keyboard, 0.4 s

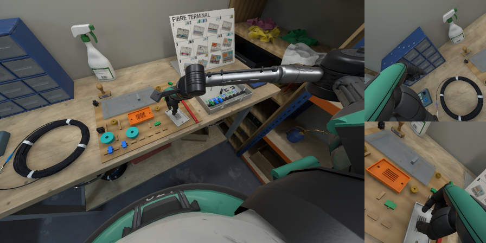R -38 390 334, -5 100 -6, -50 3 86, 10, tips 15 29 125, 15 64 125, 6 44 74, -10 40 66, -22 39 60. L -463 64 133, 0 100 0, 45 0 -89, 96, tips 15 12 123, 21 -106 124, 4 -106 125, -13 -107 122, -28 -104 102. Base. Head -18 52. Camera 1365, 1 82 57, 100 -2 0

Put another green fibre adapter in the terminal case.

R> a48 f23 s22 i2 q1 l2
